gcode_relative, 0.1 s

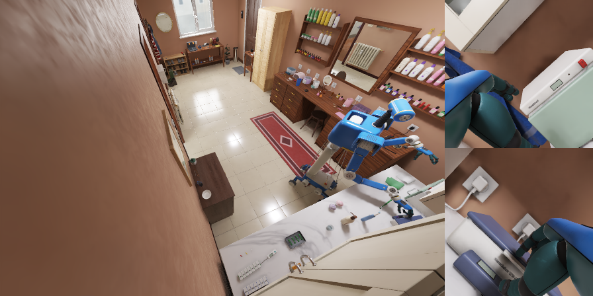R 642 -383 70, 51 -26 -82, 73 -37 58, 27, tips 15 18 124, 15 77 125, 6 43 74. L 552 119 287, 51 -19 -84, -79 29 -54, 96, tips 15 12 123, 21 -106 124, 4 -106 125. Base. Camera -155 -1753 1570, -49 40 -77, 69 72 -6

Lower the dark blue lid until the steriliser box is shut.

T1 G91 G1 X-0.4 Y-0.3 Z1.0 A0.0 B0.0 C0.0 S33.4
T1 M100 (thumb) -0.1 -5.5 0.0
T1 M100 (index) -0.1 5.3 0.0
